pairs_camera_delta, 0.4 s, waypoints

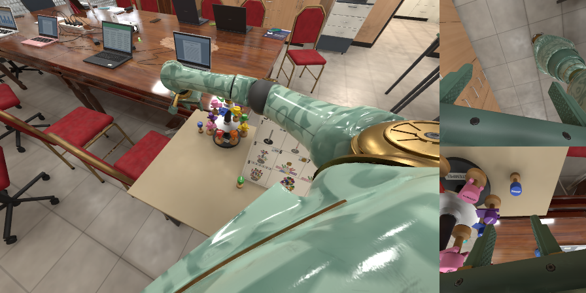R -110 -172 690, 16 24 96, -97 -14 20, 50. L -476 285 -81, 0 61 79, 80 -47 36, 110. Base. Head -37 53. Camera 1422, 0 -61 -80

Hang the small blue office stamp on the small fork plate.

R: position x=-5 y=+54 z=+85 rotation rx=+18.5 ry=+6.4 rz=+6.1 | L: position x=+0 y=+0 z=+0 | base forward=+0 left=+0 turn_left=+0.0
